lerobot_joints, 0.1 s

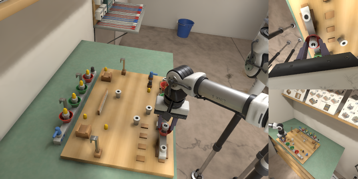R joints -93 101 97 137 87 77 -131, 539 141 96, 0 0 -100, 100 -3 0, 36. Torso joints 652. Base. Camera 638 628 652, 5 -77 -64, -99 -14 9
{"j1.pos": -92.9, "j2.pos": 101.2, "j3.pos": 96.9, "j4.pos": 136.9, "j5.pos": 87.2, "j6.pos": 77.0, "j7.pos": -131.1, "grip.pos": 33, "t1.pos": 651.7, "forward.pos": 0.0, "left.pos": 0.0, "turn_left.pos": 0.0}

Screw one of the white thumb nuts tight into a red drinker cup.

{"j1.pos": -92.9, "j2.pos": 102.0, "j3.pos": 97.1, "j4.pos": 136.9, "j5.pos": 86.9, "j6.pos": 76.3, "j7.pos": -152.5, "grip.pos": 33, "t1.pos": 651.6, "forward.pos": 0.0, "left.pos": 0.0, "turn_left.pos": 0.0}
